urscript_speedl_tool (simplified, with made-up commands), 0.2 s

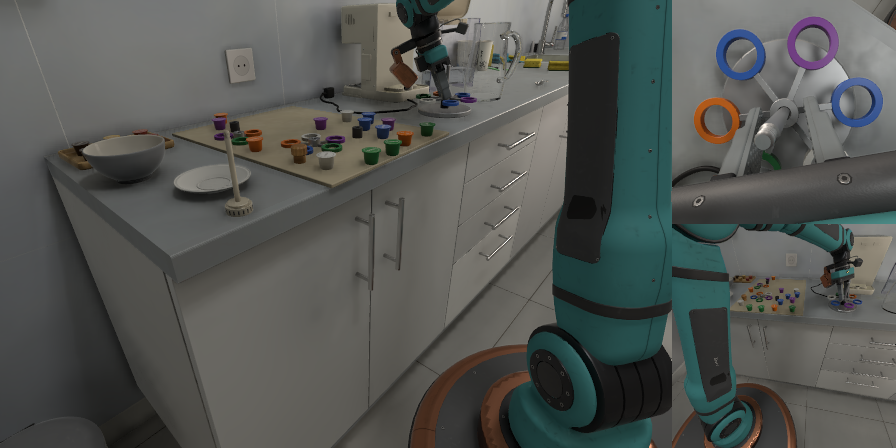R 284 183 1065, 39 92 1, 4 0 -100, 35. Camera 1085, -1 47 88, 100 3 0

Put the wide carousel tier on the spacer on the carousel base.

speedl(in_tool([0.004, 0.000, -0.011, 0.00, 0.00, 0.00]), a=5)
rq_move(175)
